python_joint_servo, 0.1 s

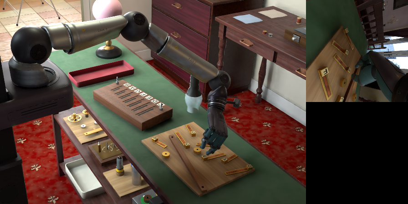R joints 0 91 -48 49 10 73 71, 520 -287 55, -53 10 -84, -19 -98 0, 11, tips 15 28 124, 15 65 125, 6 43 74, -10 40 66, -21 39 60. Torso joints 815. Base. Camera -311 -1161 940, 49 71 -51, 83 -56 2
arm.servo_j([-0.002, 1.596, -0.833, 0.849, 0.170, 1.282, 1.238])
arm.gripper.move(0.011)
arm.move_thumb(0.015, 0.028, 0.124)
arm.move_index(0.015, 0.065, 0.125)
arm.move_middle(0.006, 0.043, 0.074)
arm.move_ring(-0.010, 0.040, 0.066)
arm.move_little(-0.021, 0.039, 0.060)
torso.move(0.815)
base.move(0.000, 0.000, 0.000)

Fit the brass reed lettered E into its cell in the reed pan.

arm.servo_j([0.004, 1.613, -0.831, 0.833, 0.172, 1.282, 1.246])
